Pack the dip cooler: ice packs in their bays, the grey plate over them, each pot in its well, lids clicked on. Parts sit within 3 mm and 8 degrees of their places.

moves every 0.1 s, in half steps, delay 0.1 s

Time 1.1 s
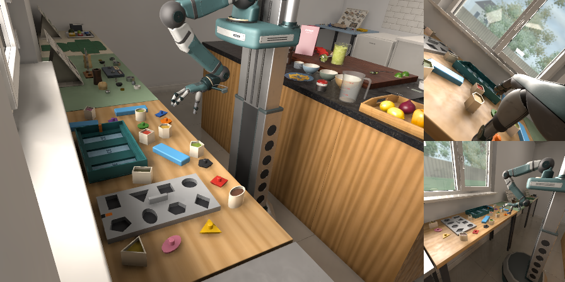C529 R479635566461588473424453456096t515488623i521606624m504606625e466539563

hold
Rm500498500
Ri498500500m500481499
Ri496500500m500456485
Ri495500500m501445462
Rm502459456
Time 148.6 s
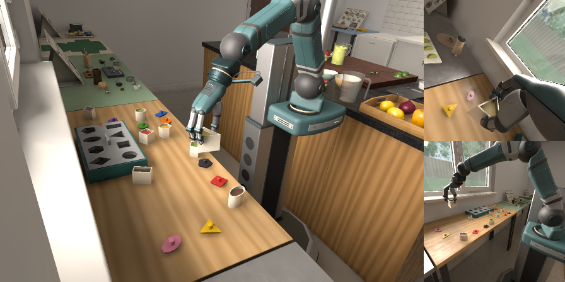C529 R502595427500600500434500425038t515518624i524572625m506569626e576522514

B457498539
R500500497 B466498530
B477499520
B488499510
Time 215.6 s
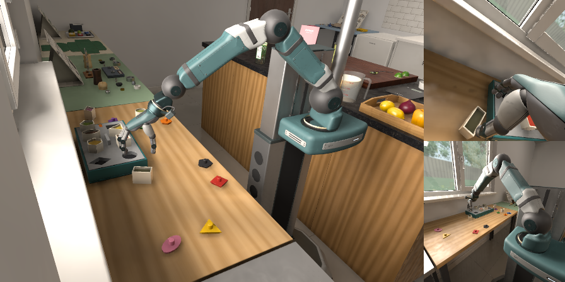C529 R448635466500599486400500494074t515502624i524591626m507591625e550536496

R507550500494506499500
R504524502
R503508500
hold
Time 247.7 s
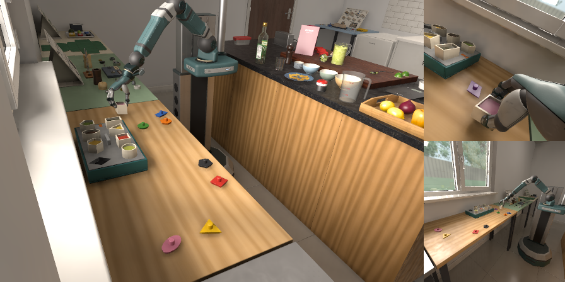C529 R399649598512596474412498452038t516520624i524572625m507573625e459540678

R500520500
hold
hold
hold
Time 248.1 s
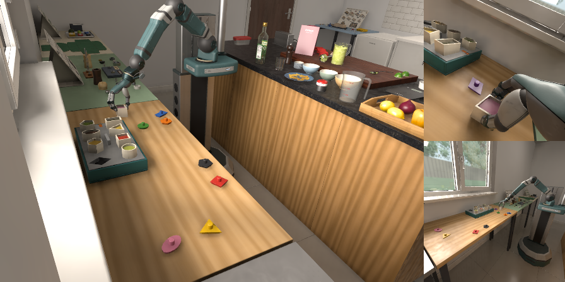C529 R399652598512596474412498452038t516520624i524572625m507573625e458542676

R500500500t500511498i500494498m499494498
Rt500504500i500498500m500498500
Rt500499500i500501500m500501500
Rt500497500i500503500m500503500
Rt500495500i500505500m500505500
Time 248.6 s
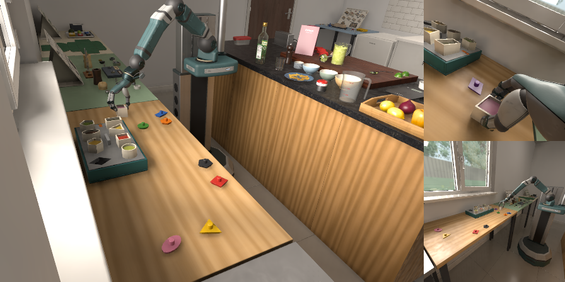C529 R399652598512596474412498452040t516518624i524574625m506574625e458542676

Rt500494500i500508500m500507500
Rt500496500i500505500m500505500
hold
hold
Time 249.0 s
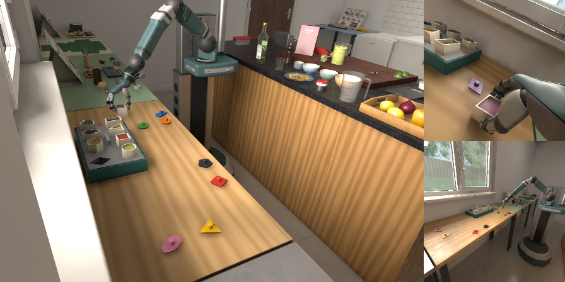C529 R399652598512596474412498452053t515513624i524580625m506581625e458542676

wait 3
R500496500
R500478500
R498454504503500500500
R490428513508494504500
R480410523514486509500t500499500i500501500m500501500
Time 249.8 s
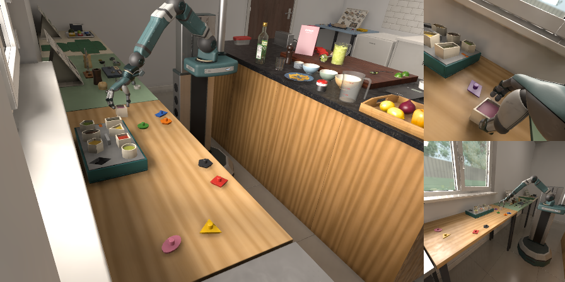C529 R399647598512596474412499452053t515513624i524580625m506581625e459540678

R474410532520480513500
R471418537524476515500
R469424539522472516500
R469428539521472517500
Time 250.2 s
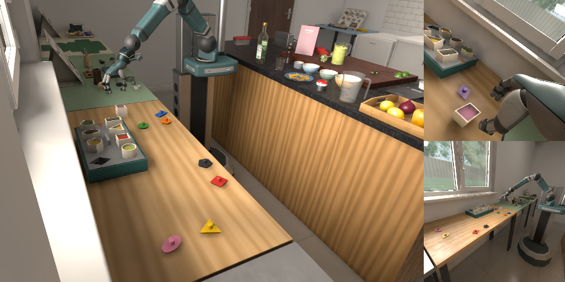C529 R394629605507599489420499440054t515512624i524581625m506582625e463532686

R469430539521472517500
R471430537519472518500
R470430540517472519500
R472432539516474521500
